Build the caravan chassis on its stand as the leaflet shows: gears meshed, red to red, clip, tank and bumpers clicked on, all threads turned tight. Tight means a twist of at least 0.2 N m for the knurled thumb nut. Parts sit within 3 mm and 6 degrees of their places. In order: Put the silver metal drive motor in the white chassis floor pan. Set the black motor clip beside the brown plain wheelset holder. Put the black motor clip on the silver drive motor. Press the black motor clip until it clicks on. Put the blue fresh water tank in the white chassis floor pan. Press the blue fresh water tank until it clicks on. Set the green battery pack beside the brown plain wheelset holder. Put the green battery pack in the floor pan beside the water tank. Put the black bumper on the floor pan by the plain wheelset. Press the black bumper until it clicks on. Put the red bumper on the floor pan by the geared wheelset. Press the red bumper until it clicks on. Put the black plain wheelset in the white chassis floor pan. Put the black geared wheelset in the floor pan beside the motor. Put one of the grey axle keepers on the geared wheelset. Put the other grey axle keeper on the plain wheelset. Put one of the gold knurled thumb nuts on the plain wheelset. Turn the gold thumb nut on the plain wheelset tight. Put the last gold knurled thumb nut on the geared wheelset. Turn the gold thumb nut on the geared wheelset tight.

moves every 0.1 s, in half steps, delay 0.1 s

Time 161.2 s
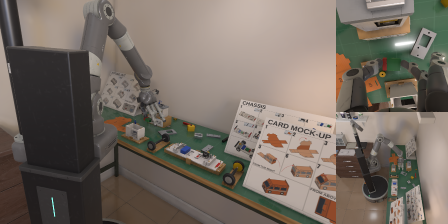C519 R480610550516597515575498434047t500463676i530608670m500534678r470595676e428474481

R549480460510442481500
R549484460509444479500
R546488463505446479500
R544490465500450478500
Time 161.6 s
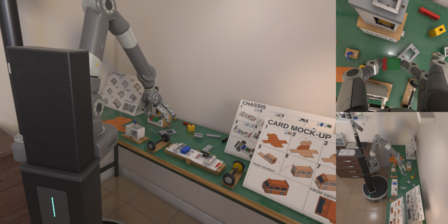C519 R490606541521593530595487472047t500463676i530608670m500534678r470595676e433470468

R544494465496450478500
R547496462491446476500
R551498461485444478500
R552502463482444481500
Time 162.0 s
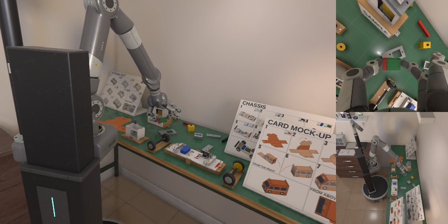C519 R501605533524591533594470514047t500463676i530608670m500534678r470595676e437469462

R551506465480444486500
R551510465476444494500
R551514465475444503500
R551520465476444509500
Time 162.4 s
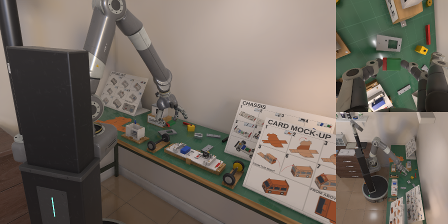C519 R512607525515595526577472557047t500463676i530608670m500534678r470595676e447472463

R552524467476442516500
R552530467478440521500
R552536469482442524500
R541542473487454522500
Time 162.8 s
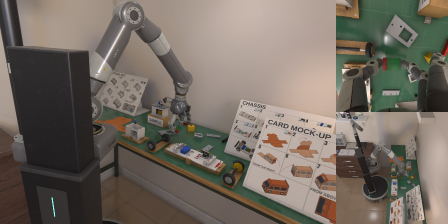C519 R523614517492599512546493589047t500463676i530608670m500534678r470595676e466481469

R522544485492474514500
R507540495497490503500
R501532497500498500500
R499524498
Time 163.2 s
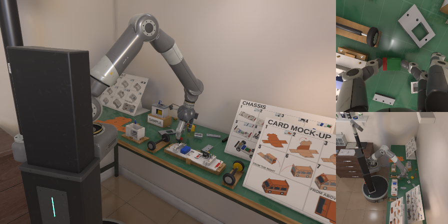C519 R526623515484598507534499594047t500463676i530608670m500534678r470595676e475488472

R502518499
R498514501
R500510500
R500508500
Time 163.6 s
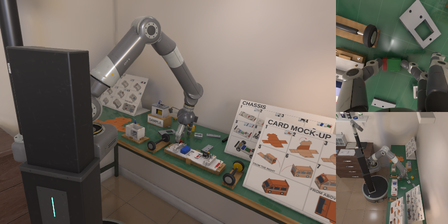C519 R526626515484598507535499594047t500463676i530608670m500534678r470595676e477489472

hold
hold
R500502500500498500500t500503499m500495499
Rt500501500m500499500
Rt500499500m500501500
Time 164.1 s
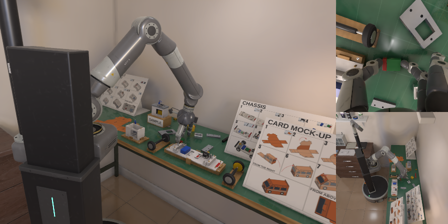C519 R526626515484598507534499594048t500463676i530608670m500534678r470595676e477489473

Rt500497500m500503500
Rt500496500m500503500
Rt500496500
Rt500496500m500502500
Rt500496500m500501500
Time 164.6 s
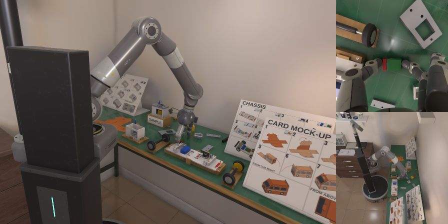C519 R526627515484598507534499594054t500460675i530608670m500538678r470595676e477489473

R500494500
R500484500t500497501
R500472500t500499500i500506496m500501500r500511494
R500464500t500501500i500511492r500520489
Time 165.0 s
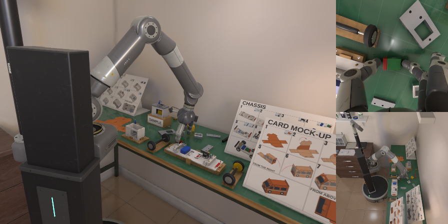C519 R526623515484598507534499594058t500457676i530609670m500538678r470597675e475488472

R500468500r500520488
R500484500i500505496r500517488
Ri500505496r500511491
Ri500505496r500508494
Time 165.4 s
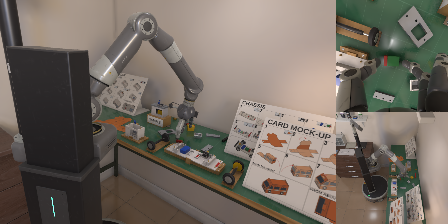C519 R526619515484598507534499594057t500458676i530616664m500539678r470620661e473486471

Ri500505496m500501500
R500498500499508498500i500506495m500499500r500502498
R500492500497522499500t500506499i500503497m500490498r500499501
R500490500497538497500t500502500i500503497m500498500r500501499
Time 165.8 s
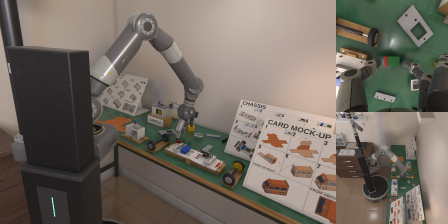C519 R526618515485599507541499591054t500459675i530622659m500537677r470624658e472485471

R500494500497554497500t500506499i500502498m500492499r500499500
R499498498497566497500t500515497i500499500m500480495r500496503
R499498498497570497500t500501500i500504497m500498500r500501499
R499496498499572496500t500498501m500507502
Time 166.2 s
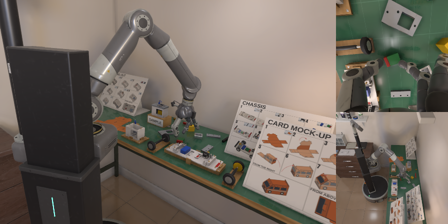C519 R526618515492599510579500562030t500469674i530618663m500522675r470618663e467483473

R500494500500572496500i500508493r500509492
R499494498501572497500i500505496r500505496
R499492498504572499500r500504497
R500492500504570499500r500501499
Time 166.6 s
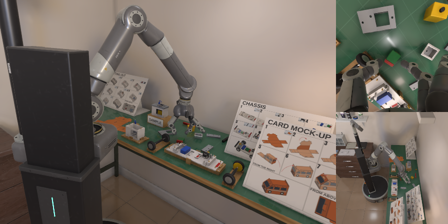C519 R526616515501599514600498510048t500463675i530625657m500534678r470625657e461480475

R500494500504566500500
R500496500504552500500
R499498498504534499500
R500498500502518499500
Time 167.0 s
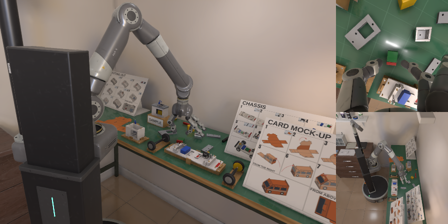C519 R527615515507599515595498470048t500463676i530625657m500534678r470624658e456479476

hold
R500500500500502500500
hold
hold
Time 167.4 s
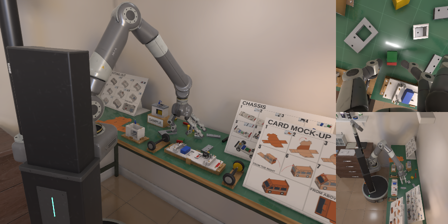C519 R526615515507599515594498466048t500463676i530625657m500534678r470623658e456479476

hold
R502520499
R503540497
R504546499
R502538499
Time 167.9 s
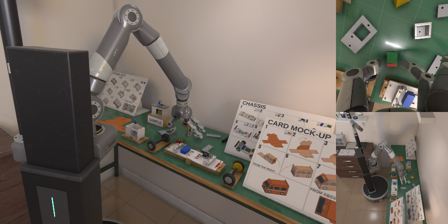C519 R527621514507599515594499466048t500463676i530625657m500534678r470623658e460481478

R500528500e520510501
R499518498
hold
R500502500
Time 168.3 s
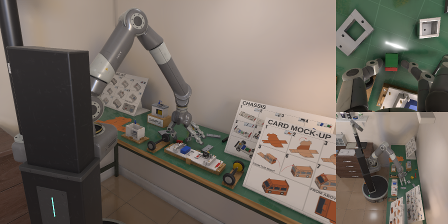C519 R527627514507599515594499466048t500463675i530625657m500534678r470623658e463483479

hold
hold
Rt500503500m500496500
Rt500504500m500495500
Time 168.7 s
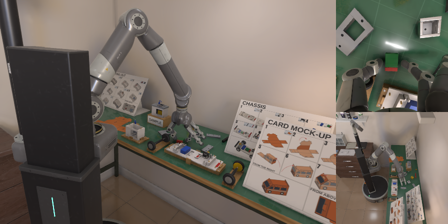C519 R527626514507599515594499466047t500463676i530625657m500534678r470623658e463483479

Rt500504500
Rt500504500m500495500
Rt500504500m500495500
Rt500504500
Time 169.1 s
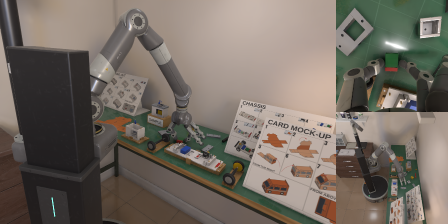C519 R527626514507599515594499466037t500467676i530625657m500528678r470623658e463483479

R500500500t500504500m500498500
Ri500499501m500494498r500501499
Rt500511497i500495505m500481494r500498502
Rt500518494i500493506m500471489r500494505
Rt500517494i500492507m500475490r500491507
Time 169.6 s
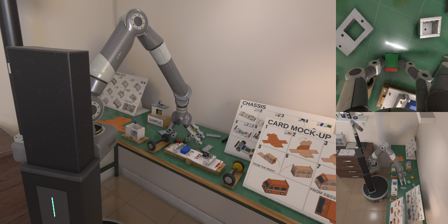C519 R527626514507599515594499466031t500469676i530623659m500524677r470622660e463483479

Rt500516495i500490507m500479492r500490507
R500498500t500514496i500493505m500482494r500494505
R500492500t500512497i500494504m500484495r500498501
R500486500t500511497i500492505m500485495
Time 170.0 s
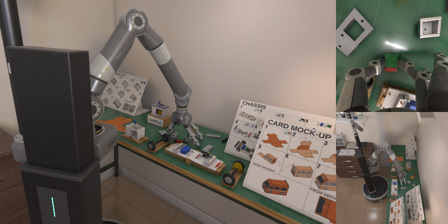C519 R527626514507599515594498466030t500470675i530611668m500523677r470608670e463483478

R500476500t500507498m500491497r500498501
R500468500t500504499m500496499r500495503
R500462500t500503499r500497502
R498464501i500500499r500499500
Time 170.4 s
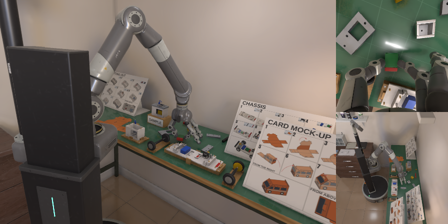C519 R527620514507599516594498466032t500470675i530604672m500525678r470606671e459480476

R500478500t500504499i500501499m500494498r500501499
Ri500500499m500493498
Ri500499500r500498501
Ri500498501
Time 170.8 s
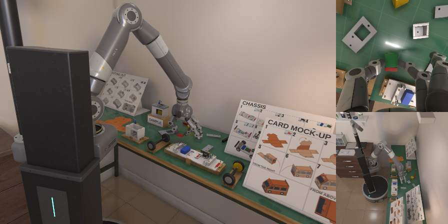C519 R527616514507599515594498466032t500470675i530604672m500525678r470606671e457479476

R500496500r500497502
R502478493501496497500i500499501r500497501
R504460483502488493500
R509462458500470483500
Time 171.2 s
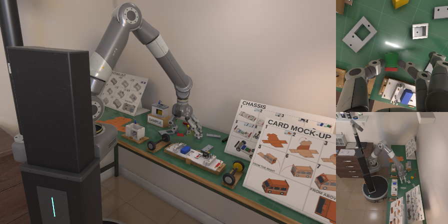C519 R528613513508598516595497469032t500470675i530602673m500525678r470602673e455477472

R517474433499450475500t500505499i500499501m500492498
R522486418494440474500t500506498i500497502m500491497r500498501
R524490413491438478500t500507498i500495502m500489497r500496502
R525496415487436488500t500508498i500496502m500488496r500495503
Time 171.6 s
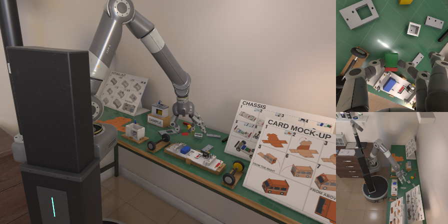C519 R532608498519596519598479507032t500470675i530600674m500525678r470600673e451472460

R527498416482436498500t500509498i500497501m500486496
R530500417484436508500t500510497i500497501m500485495r500497501
R528500423486438518500r500498501
R527504425489440528500t500509498m500487496
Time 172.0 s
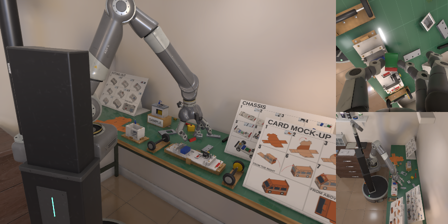C519 R537608479509598516582483555031t500470675i530595676m500524678r470595676e460475455

R524512435495448530500
R516528459497466520500
R506536483497486510500t500508498m500488496
R501524497499496503500t500507498m500489497
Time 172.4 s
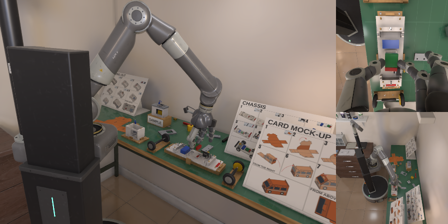C519 R541612468488599512561498579031t500470676i530595676m500524678r470595676e473482454

Rt500506499m500491498
Rt500503499i500502499m500495499r500502499
Ri500507497m500496499r500507496
Ri500511495r500510495
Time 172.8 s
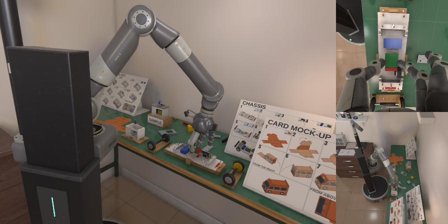C519 R541614467487598512560498580032t500470676i530595676m500525678r470596676e474482454

Rt500503499i500511495r500510494
Ri500508496r500508496
hold
Ri500503498r500504498
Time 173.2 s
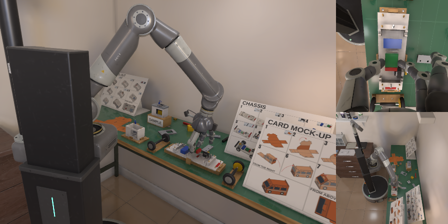C519 R541614468487598512560498580032t500470676i530608670m500525678r470608670e474482454

hold
Ri500503498
R497502499502500495500
R497506499504500488500
R498508501505500481500
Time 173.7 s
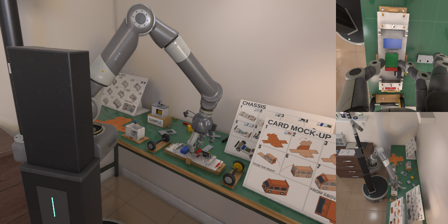C519 R541615467491599513560495580032t500470676i530612668m500525678r470610668e472481453

R496510501506500476500m500495498
R497508499505500481500t500504499m500493498r500498501
R499504496504500488500t500505499i500498501m500492498r500496502
R499506498i500497502m500493498r500495503
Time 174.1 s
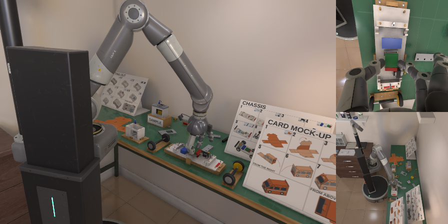C519 R541616467505598517559484579032t500470676i530611668m500525678r470608670e468478451

R499510503t500504499m500495498r500496502
R496508501i500498501r500499501
R493504498t500503499i500499500r500501499
R497504499497500510500t500504499r500502499
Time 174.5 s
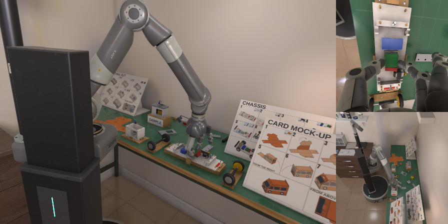C519 R540618467505598517559483579032t500470676i530608670m500525678r470605671e468478451

R503508501495500519500i500497501m500493498r500499500
R508512503493500522500t500505499i500495503m500491498r500497502
R507510502493500522500t500505499i500493504m500490498r500494503
R504508500495500515500i500493504m500491498r500494503
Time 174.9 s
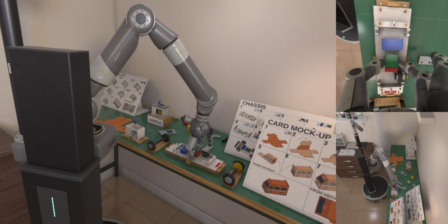C519 R541620468490599513560496580032t500470675i530603672m500525678r470603672e476483454

R504508500498500507500i500493503m500490497r500494503
Rt500506498i500495503m500489497r500495502
R502506499501500502500t500507498i500496502m500488497r500496502
Rt500508498m500487496
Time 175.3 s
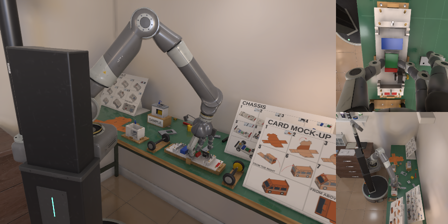C519 R541620468487598512561499580031t500470675i530597676m500524678r470596675e478485455

Rt500509498m500485496
Rt500510497m500485495
R500504500
R500500500r500499500
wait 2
Rt500509498i500499500m500486496
Rt500508498m500488496
Rt500507498m500489497
Rt500508498m500488496
Rt500509498m500486496
Rt500510497m500485495
hold
R498502501
R496502501500498500500t500507498m500490497
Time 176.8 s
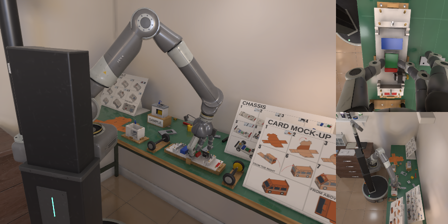C519 R541620468487598512560498580031t500470675i530594676m500524678r470594676e478485455

Rm500488497
Rt500509498m500486496
Rt500510497m500484495
R500504500
R499506498
R501506497
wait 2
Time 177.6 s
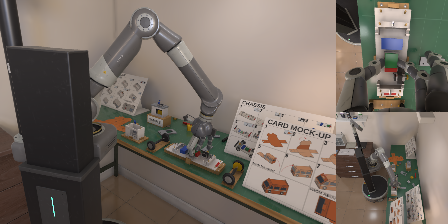C519 R541620468487598512560498580030t500471675i530594676m500525678r470594676e478485455

hold
R501496497
R501488497
R500482500t500508498m500486496
R500480500t500505499m500491498r500500501
R500488500t500504499i500502499m500493498r500502500
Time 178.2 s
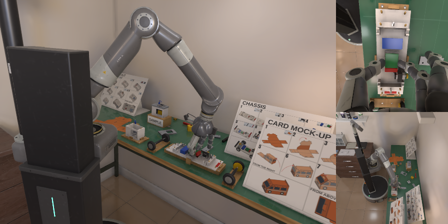C519 R541617468487598512560498580031t500471675i530594676m500525678r470594676e476484454

Ri500504498r500504499
Rt500504499i500505498m500493498r500505498
Ri500505498r500504497
Ri500504498r500504498
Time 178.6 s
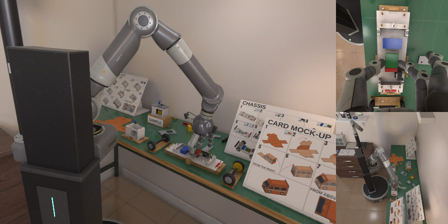C519 R541616468486598512560499580032t500470675i530598674m500525678r470599675e476484454

Ri500503498r500503498
Ri500503499
Ri500502499r500501499
Rr500502499
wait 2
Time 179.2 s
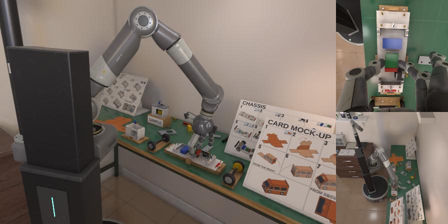C519 R541616468486598512560499580032t500470675i530603672m500525678r470604672e476484454

R500498500501500504500
R502496499505500509500
R504494500510500513500
R504494499514500518500
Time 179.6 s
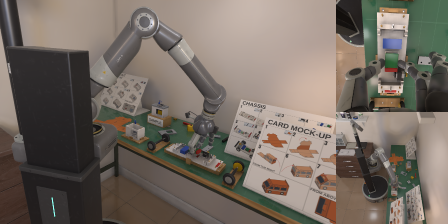C519 R541616468481597516560499580032t500470675i530603672m500525678r470604672e479485453

R504494499514500518500i500501500
R504494499513500516500t500505499i500499501m500491498r500498501
R502496499509500512500t500506499i500496502m500490497r500495503
R500498500505500507500t500505499i500495502m500491498r500494503
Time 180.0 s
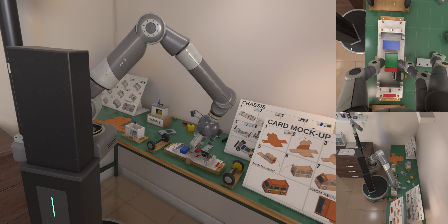C519 R542614468470592524560499580032t500470676i530602673m500525678r470602673e485490449

Rt500504499i500498501m500494498r500498501
Rt500503499i500503499m500495498r500503498
Ri500506497r500506497
Ri500506497m500495499r500507496
